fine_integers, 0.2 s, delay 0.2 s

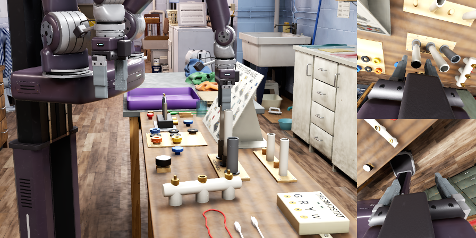R 234 -283 321, 0 0 -100, 0 -100 0, 94. L 385 227 190, 1 0 -100, 41 -91 1, 48. Base. Camera 759 -1335 527, -31 92 -23, 95 32 0
23424,-28264,32120,31412,1,-45,9400,38534,22715,18975,30638,6608,209,4769,0,0,0

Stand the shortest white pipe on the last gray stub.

23272,-28308,32124,31412,2,-42,9400,44169,23590,20289,30643,6604,201,4769,-17,-5,-1
